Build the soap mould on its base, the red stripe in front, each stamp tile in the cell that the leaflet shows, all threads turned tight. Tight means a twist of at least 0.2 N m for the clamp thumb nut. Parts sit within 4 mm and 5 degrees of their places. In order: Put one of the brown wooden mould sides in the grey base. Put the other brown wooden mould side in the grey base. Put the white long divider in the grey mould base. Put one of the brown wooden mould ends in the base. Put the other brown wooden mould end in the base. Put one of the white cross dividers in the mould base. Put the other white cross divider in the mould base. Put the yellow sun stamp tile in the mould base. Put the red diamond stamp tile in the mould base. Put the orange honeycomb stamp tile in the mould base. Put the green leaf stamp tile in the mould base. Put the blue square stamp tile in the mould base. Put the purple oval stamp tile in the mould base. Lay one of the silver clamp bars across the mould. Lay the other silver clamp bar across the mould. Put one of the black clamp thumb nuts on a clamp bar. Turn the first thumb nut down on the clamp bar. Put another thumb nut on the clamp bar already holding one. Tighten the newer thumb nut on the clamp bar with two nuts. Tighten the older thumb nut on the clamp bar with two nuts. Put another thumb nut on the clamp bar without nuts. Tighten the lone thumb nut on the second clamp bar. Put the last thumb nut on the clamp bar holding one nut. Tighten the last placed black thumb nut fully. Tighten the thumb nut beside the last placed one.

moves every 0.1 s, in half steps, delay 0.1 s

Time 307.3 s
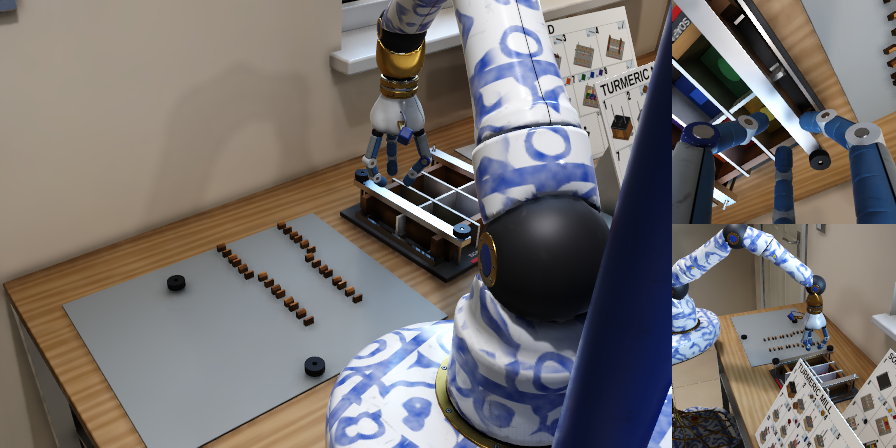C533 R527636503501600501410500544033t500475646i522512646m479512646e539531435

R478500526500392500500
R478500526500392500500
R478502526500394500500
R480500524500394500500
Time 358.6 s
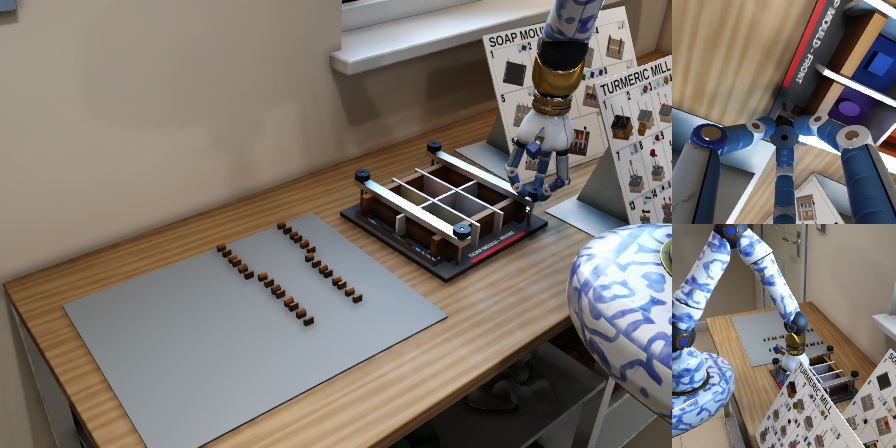C533 R588643503500600501454499589019t500483645i515509646m485510646e587514454

R502498498500610500500
R502498498500610500500e460518480
R502498498500610500500
R502498498500610500500
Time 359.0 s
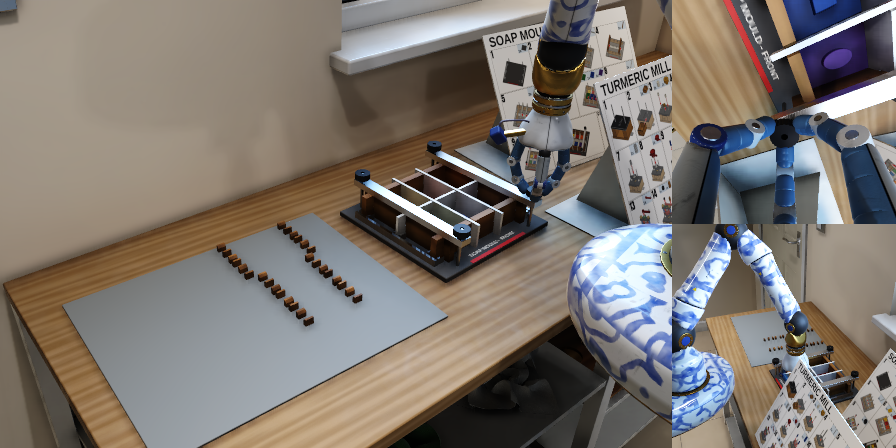C533 R588643503500600500531500595019t500482645i516509646m485510646e580517451

R502498498500610500500
R502498498500608500500i474487483
R502498498502608500500e458526480
R502498498502610500500
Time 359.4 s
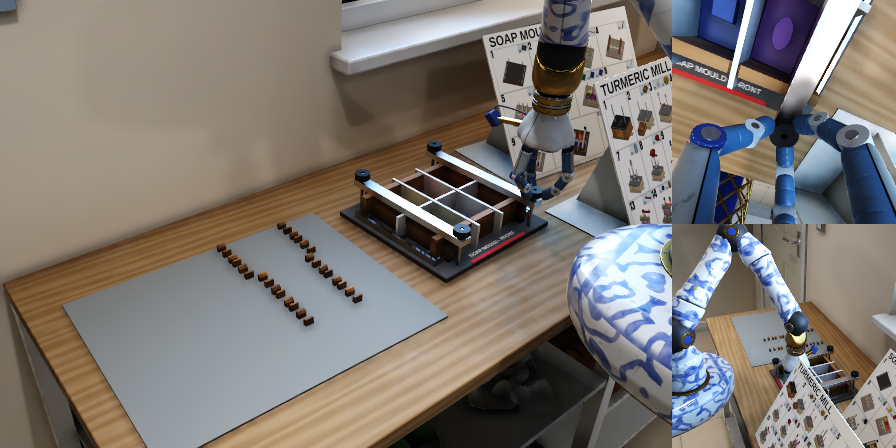C533 R588643503500600500589500545019t500482645i516509646m485510646e573522447

R502498498500610500500
R502498498500610500500
R502498498500610500500
R502498498500610500500t500520489i473487482e464536481
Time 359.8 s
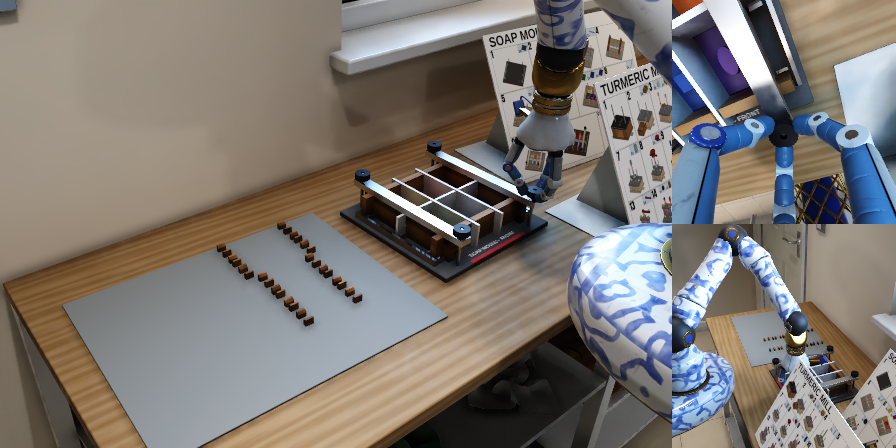C533 R588643503501600501595500468019t500482645i516508646m485509646e565528444

R502498498500606500500t500516492i479490487m519488488
R502496498500582500500t500506498i493496497m507496497
R504496498500554500500t500499500i501500500m500501500
R504496498500528500500i501501500m499501500
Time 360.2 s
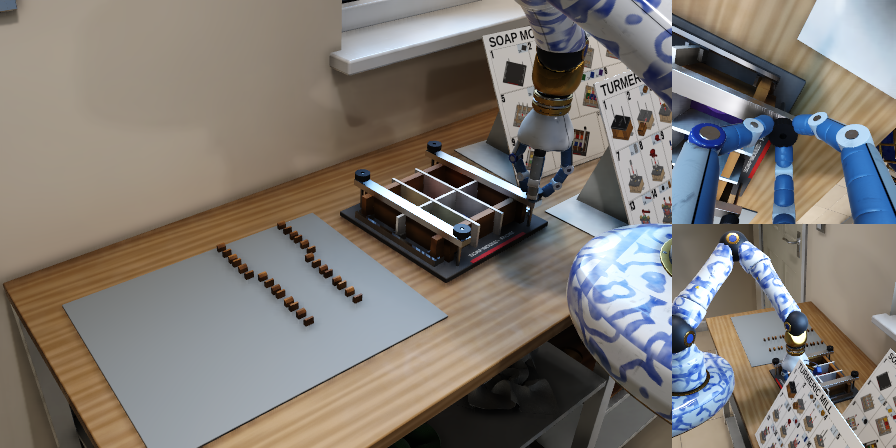C533 R588642503500600500556500417021t500480646i516508646m484509647e559534441

Rt500499499i501502500m499501499
Rt500499499i502502500m499501499
Rt500498499i503502500m498502500
R500498500500496500500m498501500
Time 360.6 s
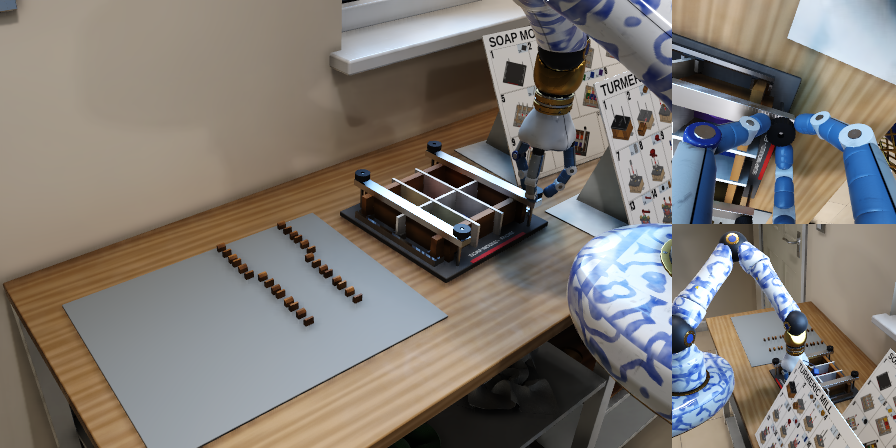C533 R588642502500600500549500413026t500477646i518510646m483510646e558534441

R500500500500484500500
R498500500500464500500i502501500m498501500
R498500502500434500500t500500501i502501500m497501500
R500498502500408500500e521476508
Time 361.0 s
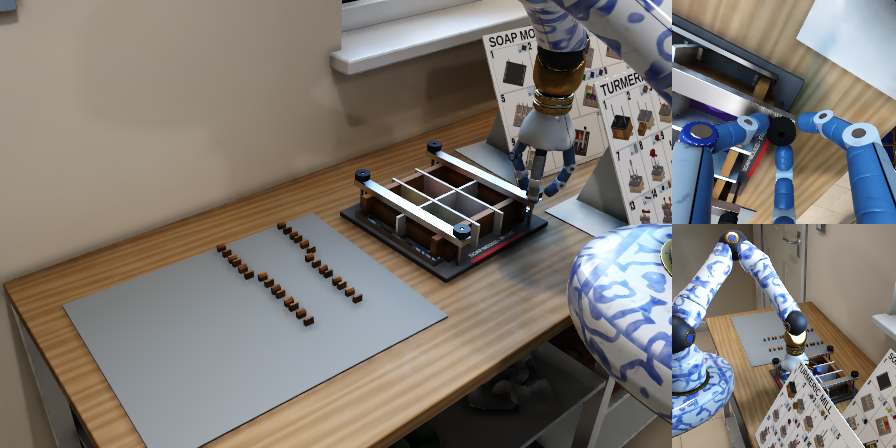C533 R588642502500600501564500423031t500476645i520511646m480512646e559533441

R502500500500394500500t500499501i501501500
R500500498500392500500
R500498500500392500500
R500498500500392498500
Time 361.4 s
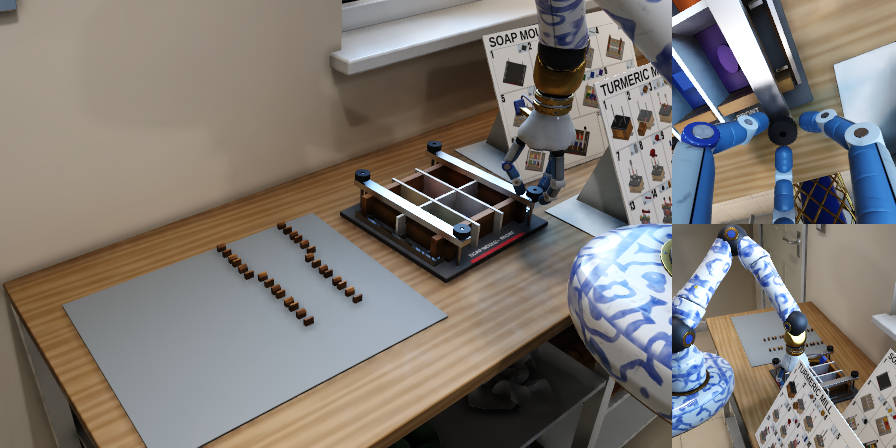C533 R588642503500600501599500488033t500475646i522512646m478512646e565527444

R500498500500392498500e531476513
R500500500498392500500
R500500500498392500500
R500498502500392500500
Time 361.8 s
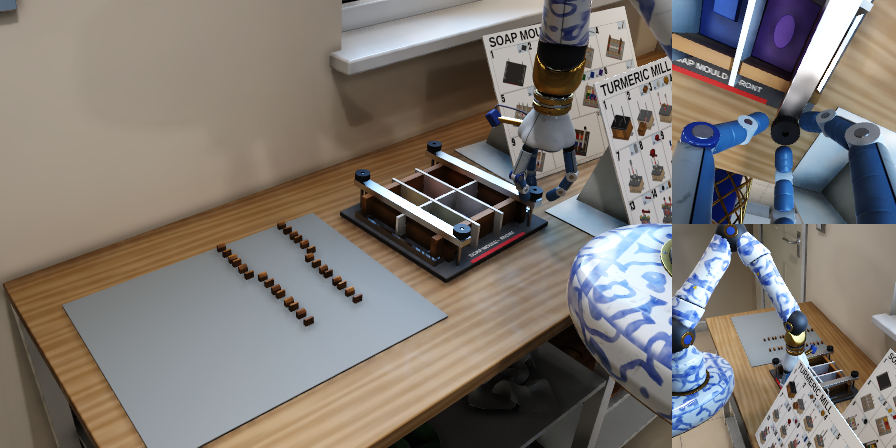C533 R588642502501600500578499562034t500475646i522512646m478512646e572522447

R500498500500392500500
R500500500498394500500e532484515
R500500500498394500500
R500500500500392500500
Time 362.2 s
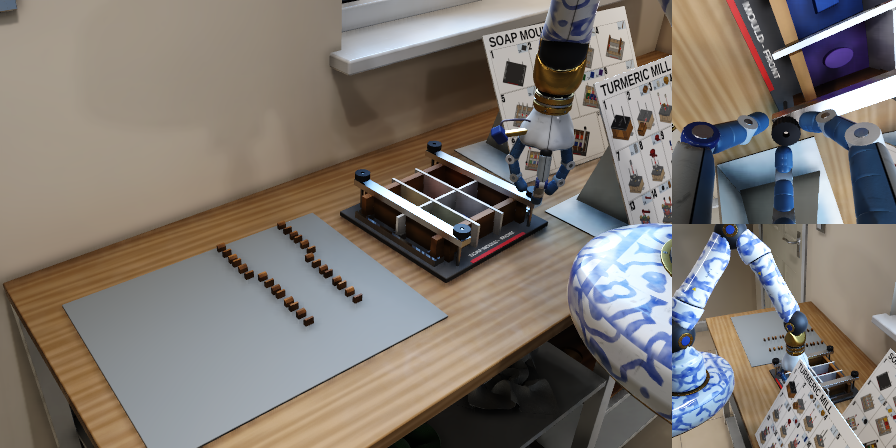C533 R588642503500600500511500599034t500475646i522512646m478512646e580517450

R500498500500392500500
R500498500500392498500
R500500500500392498500
R500500500498392500500e525492514
